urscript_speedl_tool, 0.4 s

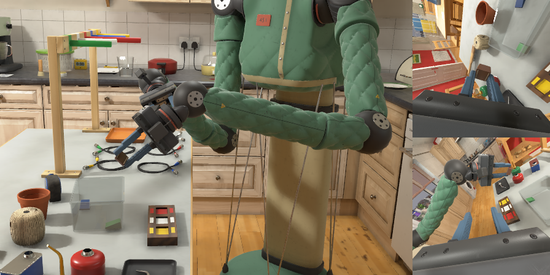R -103 279 1302, 29 28 -92, -89 42 -15, 44. L -183 329 1054, -73 60 -31, 61 79 8, 26. Camera 529, 1 26 97, 100 -2 0

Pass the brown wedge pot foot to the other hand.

speedl(in_tool([0.077, 0.049, 0.162, 0.31, -0.20, 0.59]), a=5) # right
rq_move(153) # right
speedl(in_tool([-0.055, 0.003, -0.073, 0.70, 0.02, -0.13]), a=5) # left
rq_move(255) # left
